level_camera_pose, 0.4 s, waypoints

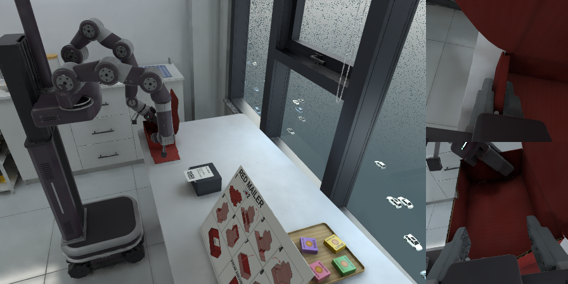R -268 770 1290, -29 47 84, 94 -2 34, 75. L -302 805 1488, 61 76 22, 34 0 -94, 13. Base. Camera 838, 0 53 85, 100 -1 0
R433692573471547584594498534075 L424701622561576522534500406013 B500500500

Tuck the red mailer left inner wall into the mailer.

R433694573471547584594498533076 L425702622565576507524489404008
